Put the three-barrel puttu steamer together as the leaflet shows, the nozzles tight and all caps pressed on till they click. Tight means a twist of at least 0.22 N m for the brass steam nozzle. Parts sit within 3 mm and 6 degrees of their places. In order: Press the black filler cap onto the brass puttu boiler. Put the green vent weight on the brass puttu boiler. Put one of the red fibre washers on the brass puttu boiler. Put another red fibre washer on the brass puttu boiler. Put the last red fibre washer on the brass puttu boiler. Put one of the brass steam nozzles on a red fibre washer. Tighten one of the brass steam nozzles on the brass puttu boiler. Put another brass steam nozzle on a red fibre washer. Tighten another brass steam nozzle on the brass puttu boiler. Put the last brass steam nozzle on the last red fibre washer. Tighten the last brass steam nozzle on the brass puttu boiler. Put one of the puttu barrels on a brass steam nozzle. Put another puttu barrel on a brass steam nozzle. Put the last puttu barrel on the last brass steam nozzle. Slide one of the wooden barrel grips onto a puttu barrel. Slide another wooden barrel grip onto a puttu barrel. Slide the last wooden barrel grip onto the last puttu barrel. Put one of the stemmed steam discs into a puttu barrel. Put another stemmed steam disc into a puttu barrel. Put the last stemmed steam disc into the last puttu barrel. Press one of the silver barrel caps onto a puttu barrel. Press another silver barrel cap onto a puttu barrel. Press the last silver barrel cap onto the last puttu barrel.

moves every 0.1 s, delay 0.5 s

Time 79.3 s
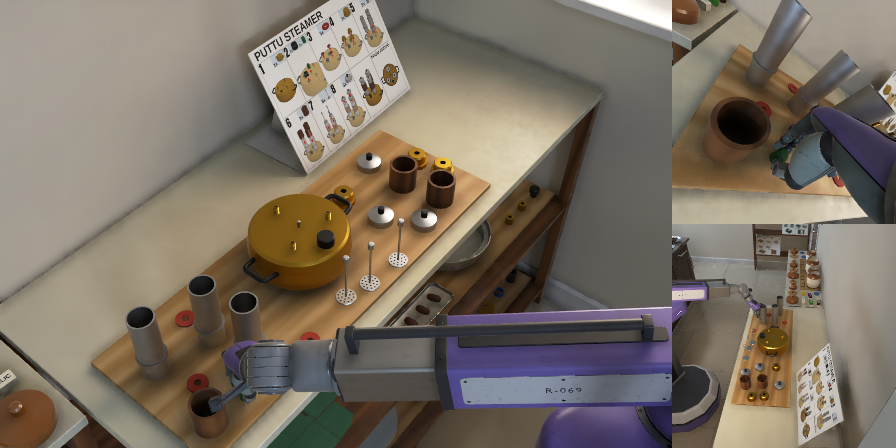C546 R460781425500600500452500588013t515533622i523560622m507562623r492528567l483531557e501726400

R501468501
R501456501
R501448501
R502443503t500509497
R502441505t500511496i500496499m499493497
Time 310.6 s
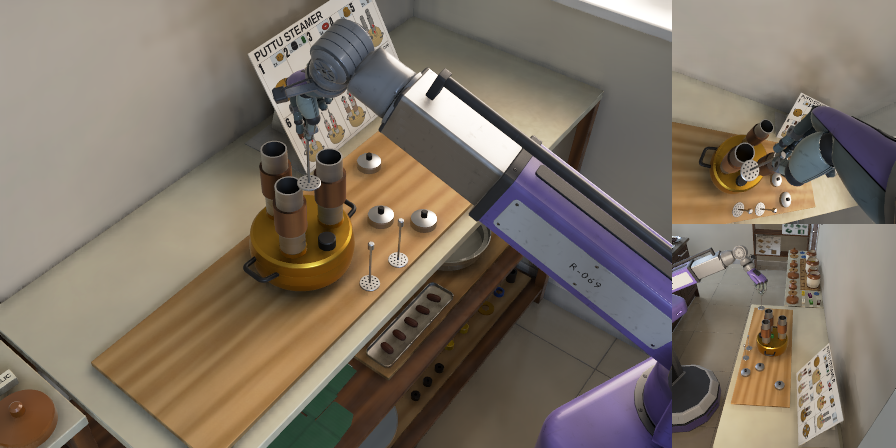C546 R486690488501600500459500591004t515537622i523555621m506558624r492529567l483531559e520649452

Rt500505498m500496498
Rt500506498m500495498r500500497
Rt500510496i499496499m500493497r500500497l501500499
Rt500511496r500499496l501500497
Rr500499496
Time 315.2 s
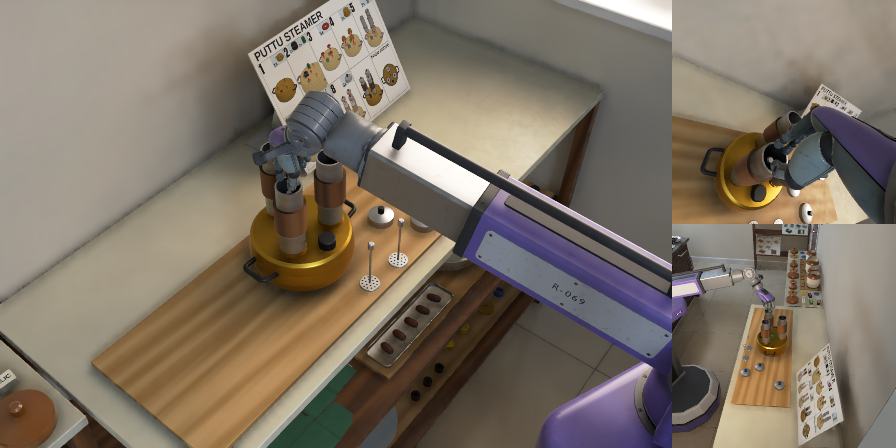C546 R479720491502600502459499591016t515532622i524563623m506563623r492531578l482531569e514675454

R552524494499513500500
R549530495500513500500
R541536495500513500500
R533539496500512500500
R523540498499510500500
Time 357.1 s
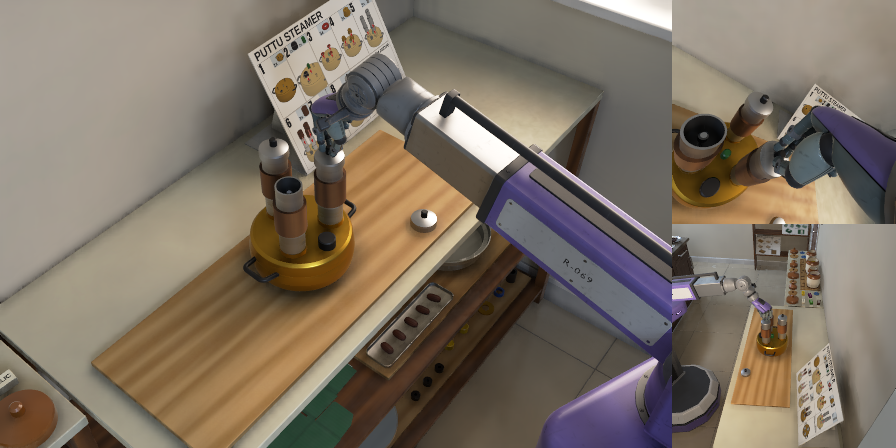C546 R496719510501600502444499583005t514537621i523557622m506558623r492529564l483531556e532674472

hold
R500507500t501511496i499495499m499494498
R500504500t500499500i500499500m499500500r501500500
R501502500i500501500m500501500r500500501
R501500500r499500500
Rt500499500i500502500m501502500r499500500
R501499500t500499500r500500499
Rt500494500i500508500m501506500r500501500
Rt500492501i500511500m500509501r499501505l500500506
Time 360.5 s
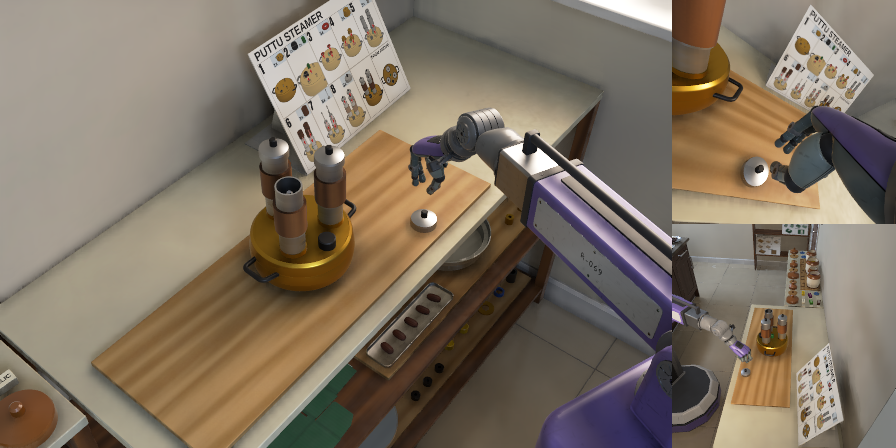C546 R544762529500600500444500583020t515530622i524565623m506565623r491531578l482532570e574710486

hold
R501501499
hold
hold
hold
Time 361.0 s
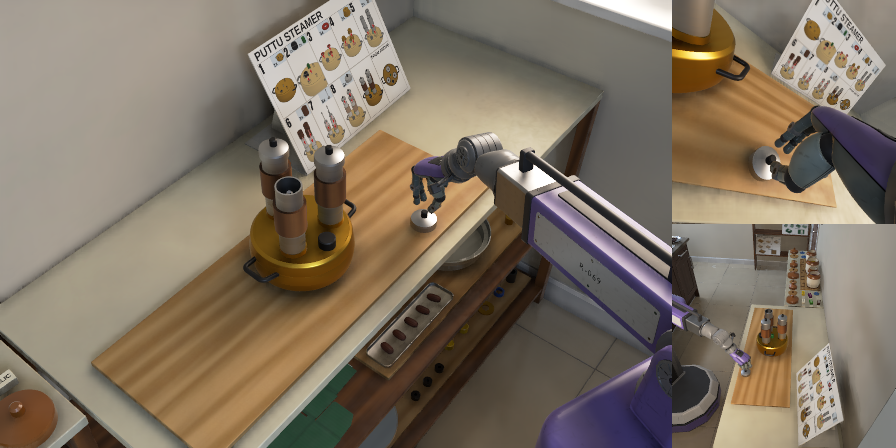C546 R544772530500600500444500583020t515530622i524565623m506565623r491531578l482532570e574717486

hold
R501504500
R501509500
R500512500
R500511500t500502500i500498500m500499500
R501508499t500505500i500495499m500496500
hold
R501500500t500504500i500496499m500496500
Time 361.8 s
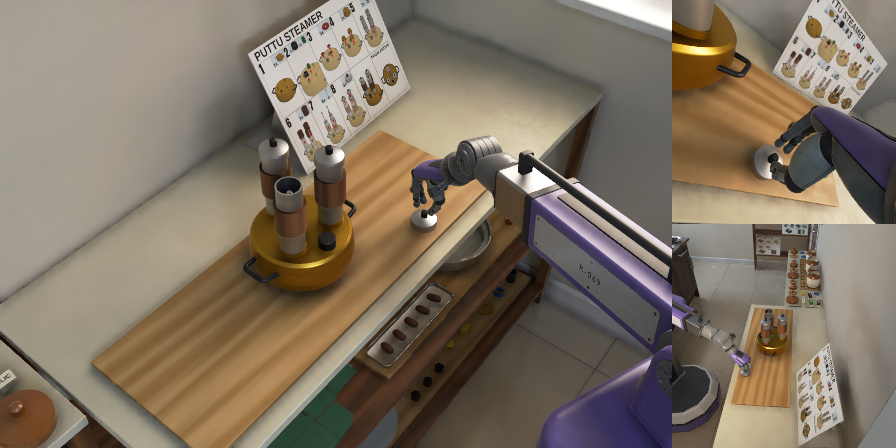C546 R545774530500600500444500583020t515530622i524565623m506565623r491531578l482532570e574719486

Rt500503500i500499500m500496500
Rt500503500m500496500
Rm500501500
Rt500499500i500499500m500501500
Rt500499500
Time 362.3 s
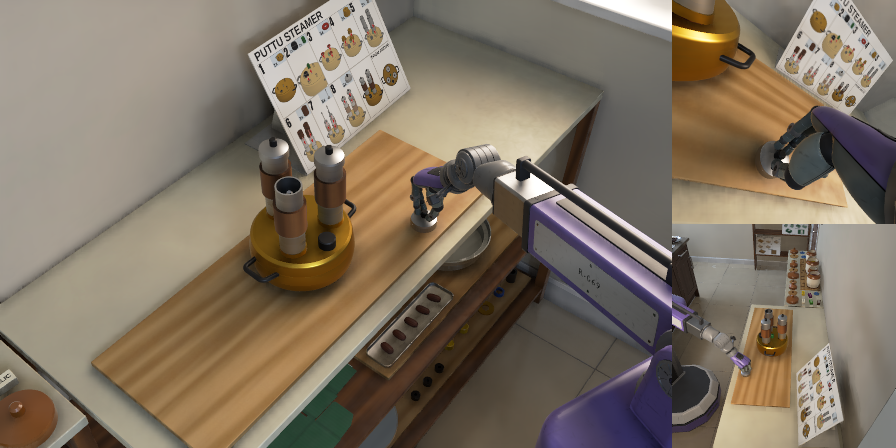C546 R545778530500600500444500583011t515534622i524560622m506561623r491531578l482532570e574723486

hold
Rt501505499i499500500m500497499r500500499
Rt501513496i499497499m500494498r500499497l501500498
Rt502519493i498493498m499491496r500499496l502499496
Ri499492498m499490496r500499496
Rr500499496l502499496
R501498499r500499496l501499496
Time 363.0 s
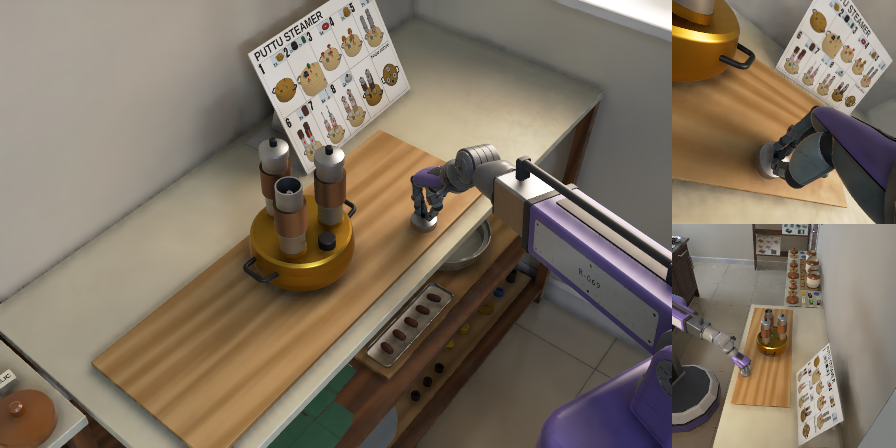C546 R544778530500600500444500583010t515534622i524559622m506561623r491531578l482532570e574723487

R501494499r500499496l501499496
R501488499t502514494m500492497r500499496l501500496
R500478499t501513495i498495499m500493497r500499496l501500497
R500466499t501511495m500494497r500499496l501500497
R498454497t501510496i499496499r500499496l500500498
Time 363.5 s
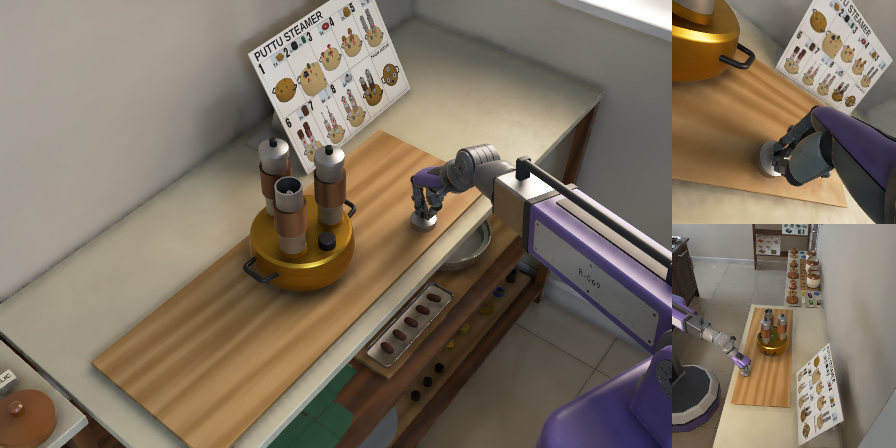C546 R544778530500600500444500583005t515538621i524558622m506559622r491530574l483531565e574723487

R496447494m500495498r500500496
R494443491t501514494i499495498m500493497l500501499
R491442488t501515494i499494498r500500497l500501499
R487443483499499501500t501514494r500500497
R484446478499497500500t501515494m500492496
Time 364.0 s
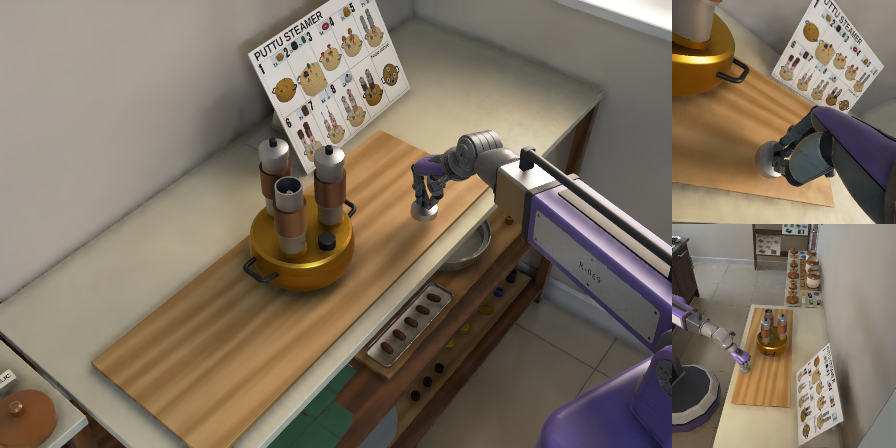C546 R544767530500600500444500583005t515538622i523558622m506558622r492528569l484530559e574716486

R480450475500496500500i498493498r500501498
R476455472500496500500r500501498
R471460469499496500500
R467465467499496500500
R462470466499496501500
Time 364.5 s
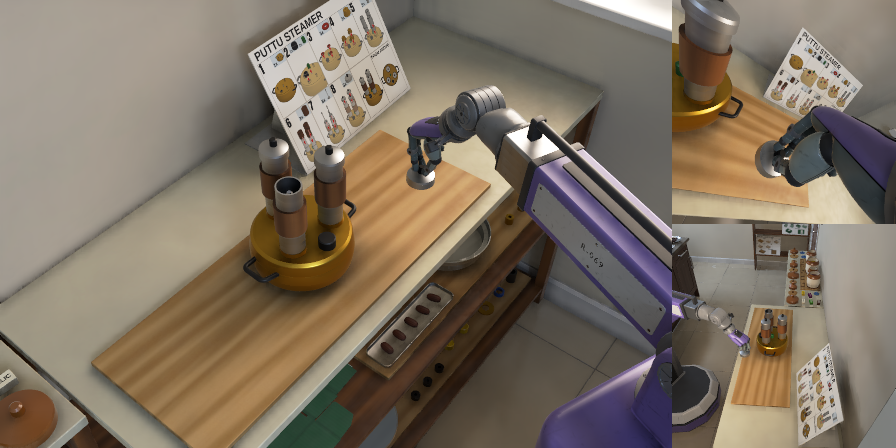C546 R540740524500600500444500583005t515538621i524558622m506559623r492528565l483531557e571694481

R457476468500496501500
R452480471500496501500
R450483475499496500500
R449485479499496500500
R450487484500496501500
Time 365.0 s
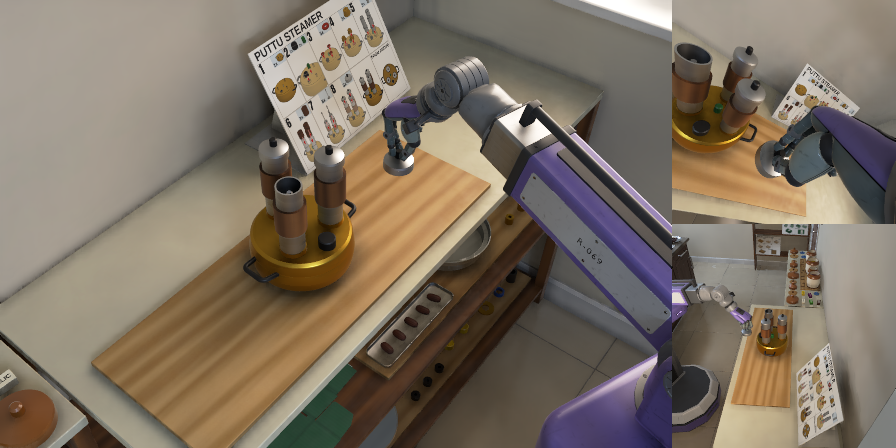C546 R526720509500600500438500579005t515538621i523558622m506559622r492529564l483531556e562677471

R453490488500497501500
R456493491500497501500
R462497493
R468501495
R477504496
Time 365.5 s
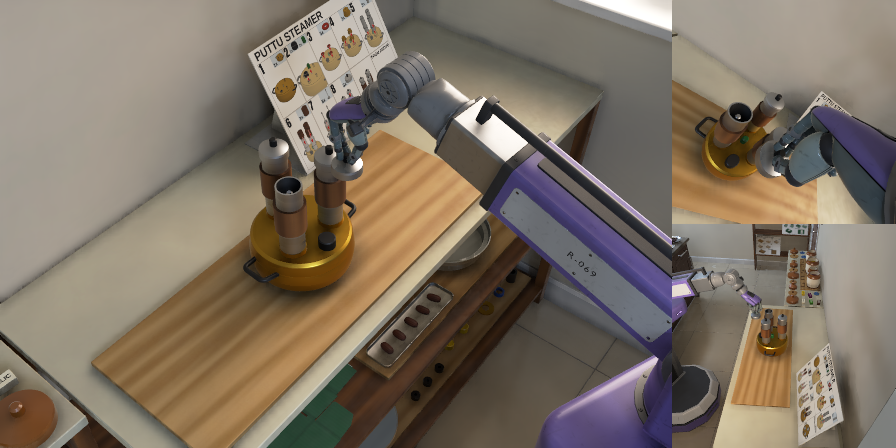C546 R502711496501600500433501575005t515538621i523558622m506559622r492529564l483531556e543668462

R486508498
R494508499
R499506500
R501503500
hold
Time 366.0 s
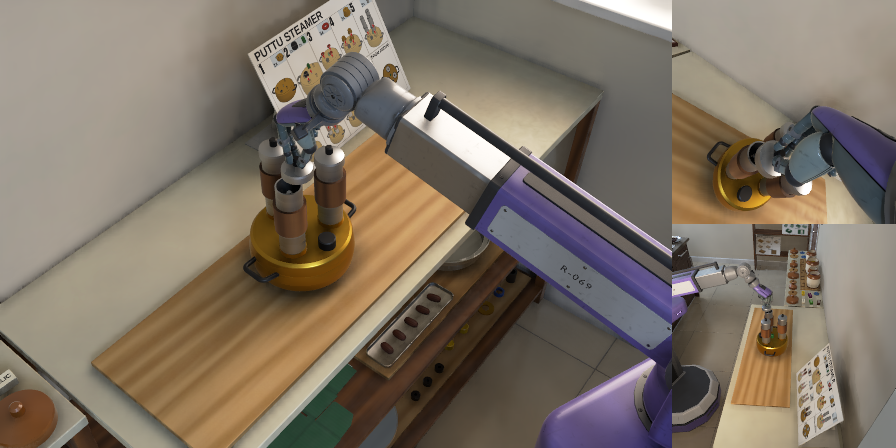C546 R481710492500600500431500572005t515538621i523558622m506559622r492529564l483531556e523666460

hold
hold
hold
hold
R502502499t501520491i498489497m499489495
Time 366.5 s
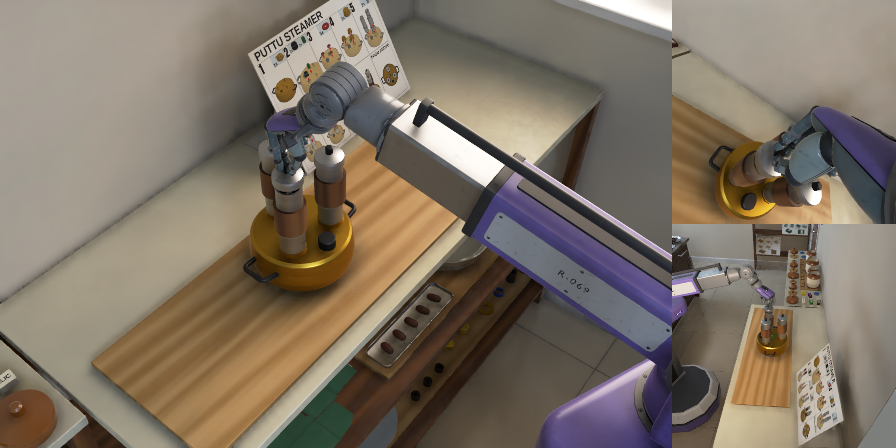C546 R479713491500600500431500572005t515538621i523558622m506559622r492529564l483531556e521669460

R502504499t501521490m499488494
R501506499
R501506500t502519491i498491497m500489495
R501507500t502517493i498493498m500491496
R502507500t501516493m500492496
R502508500t501514494i499494498m500493497
R502508500t501513495
R501508500i499495499
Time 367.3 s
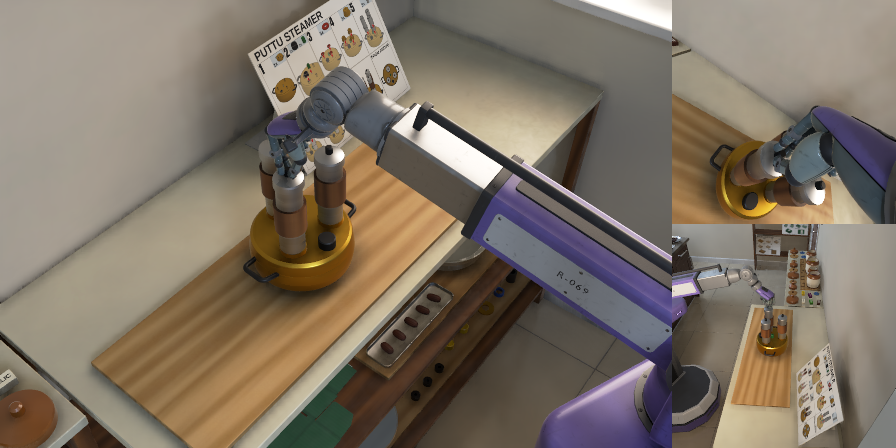C546 R479716491500600500431500572004t514538621i523557622m506558622r492529564l483531556e521671459

R501510500
R501510500
Rt503515494
Rt503518492i498492498m499490496
Rt504520491m499489495
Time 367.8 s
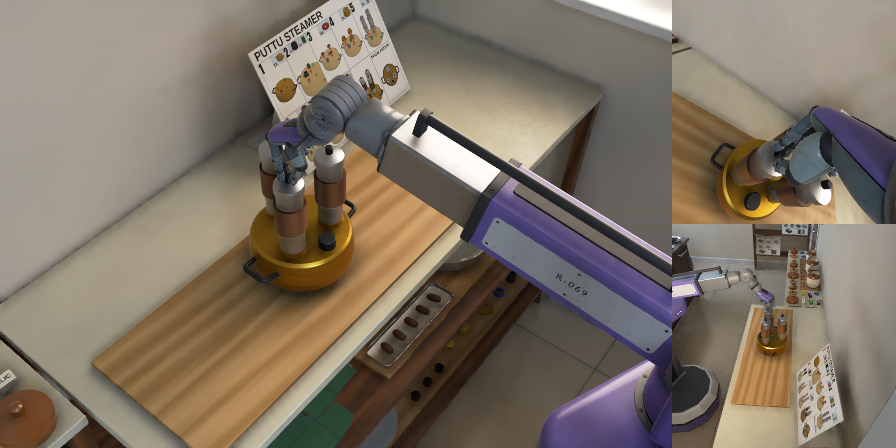C546 R479718491500600500431500572004t514538621i524557622m506559622r492529564l483531556e521674459

Ri498491497
Rt504521490m500488495
Rt504522490i498490497
R501508501t502511496i499495499m500494498r500500499
R501505501t499500500i500499500m499500500r500499500
R501503501t500499500i500501500m499501500r499500500
R501501501499500500500t500499500m500501500r500501500
R501500501t500499500i500501500m500502500r500501500
R501499500t500498500i500501500m500502500r500500499
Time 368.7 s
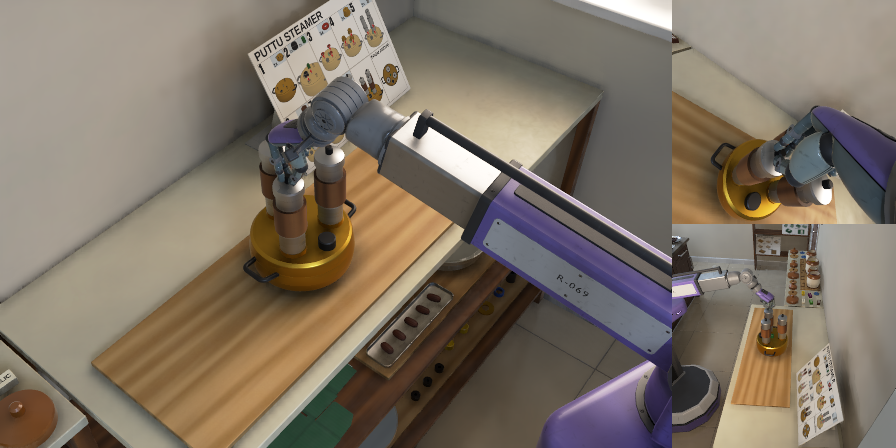C546 R479719491500600500431499572004t514539621i523558622m506559622r492529564l483531556e521674459

R502498500t500494500i500505500m500506500r500499500
Rt500490501i500508501m501509501r500500505l499501504
Rt501492501i500506500r500500506l499500506
Rt501496501i500503500m501502501r499502509l500500510
Rm500498500r499502508l500501507
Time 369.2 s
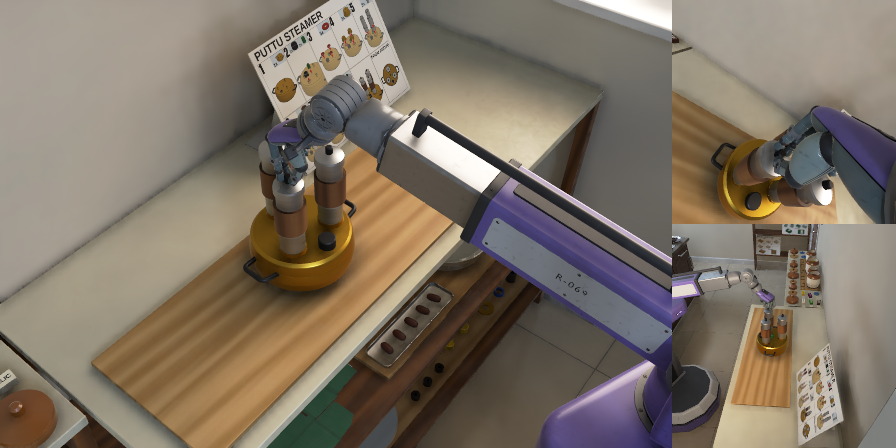C546 R479719491500600499431500572008t514537621i523560622m505561622r492529565l483531557e521674460

Rt500498500i500502500m500499500r500501503l500501504
R501494500t500495500i500505500m500504500r500501503l500501502
R502486499t500498500i500502500m500502500l500500502
R505474497t500496500i500504500m500504500l500500504
R510466494t500494500i500506500m500506500
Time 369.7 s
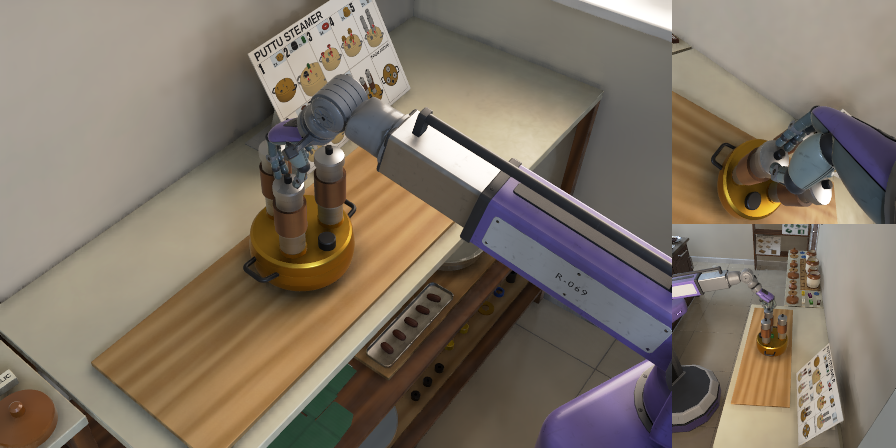C546 R479718491500600499431500572024t515528622i523567623m506568623r491530575l482532566e521673460

R518466487t500491500i500509500m500509500
R524473482t500489500i500510500m500511500
R523483483t500490500i500509500m500509500
R517491488
R509497495
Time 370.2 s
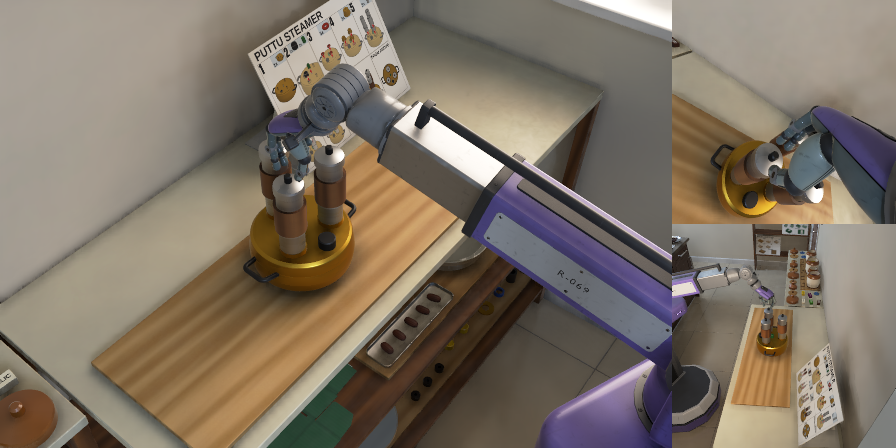C546 R480710490500600499431500572035t515523622i523573623m506573623r492531578l482532570e523666459

R504499498
R502499500
hold
hold
hold
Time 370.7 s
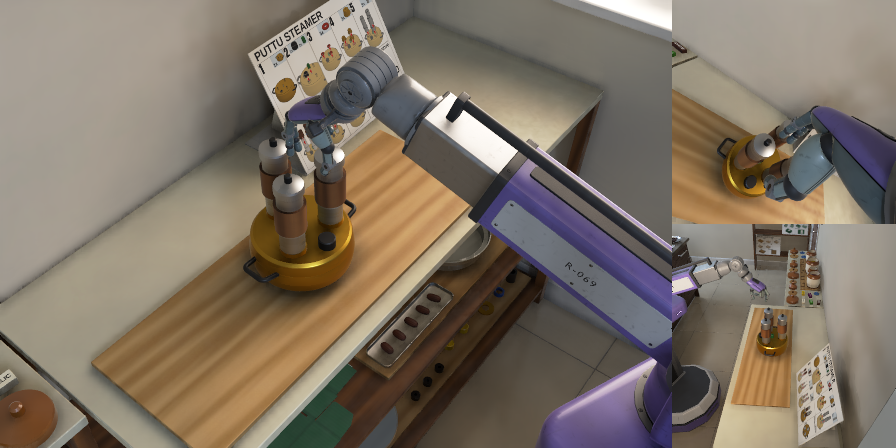C546 R489702484500600500431500572059t515510622i524585623m506585623r492531578l482532570e531660453

hold
hold
hold
hold
hold
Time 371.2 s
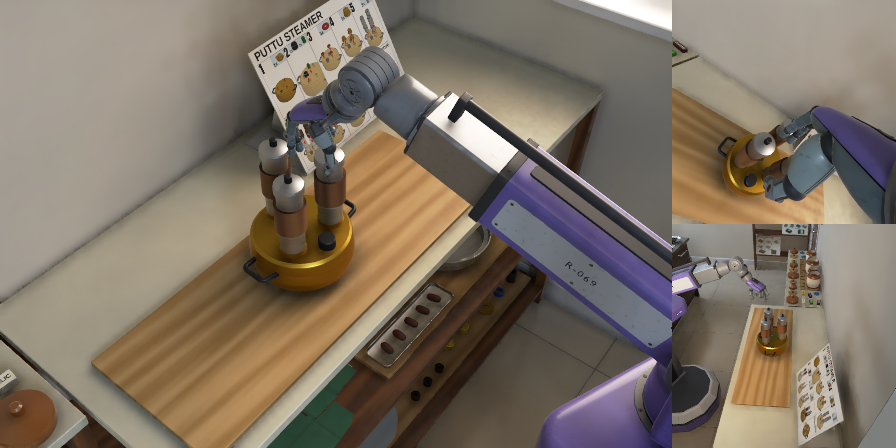C546 R489702484500600499431500572060t515510622i524585623m506585623r492531578l482532570e531660453

hold
hold
hold
hold
hold
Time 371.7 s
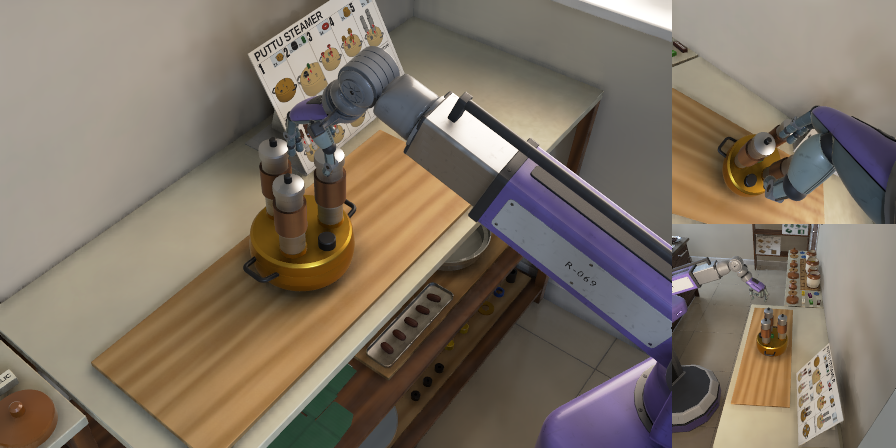C546 R489702484500600499431500572060t515510622i524585623m506585623r492531578l482532570e531660453

done
